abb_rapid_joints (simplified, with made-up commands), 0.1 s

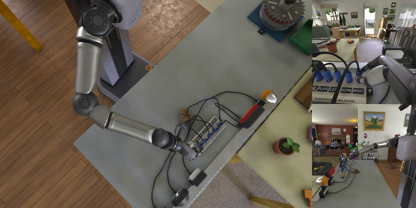R joints 61 64 103 82 -103 -15 64, 630 -259 931, 36 67 -65, 89 -46 2, 3, tips 13 27 105, 14 48 106, 6 38 53, -8 36 47. Torso joints 811. Base. Camera 525 -453 1937, -14 23 -96, 82 57 1
MoveAbsJ [60.7,64.0,102.7,82.1,-102.7,-15.3,64.1], v10, fine, tool0;
g_MoveTo 3.0;
Set_thumb [13.0,27.2,104.7];
Set_index [13.5,48.2,106.0];
Set_middle [5.7,37.6,52.9];
Set_ring [-8.2,35.8,46.9];
Set_torso [811.0];
Set_base [0.0,0.0,0.0];

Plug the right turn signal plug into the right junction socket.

MoveAbsJ [59.5,63.6,102.3,81.4,-104.0,-13.3,64.6], v50, fine, tool0;
g_MoveTo 0.0;
Set_thumb [16.0,54.3,93.2];
Set_index [18.5,22.2,93.0];
Set_middle [5.7,37.6,52.8];
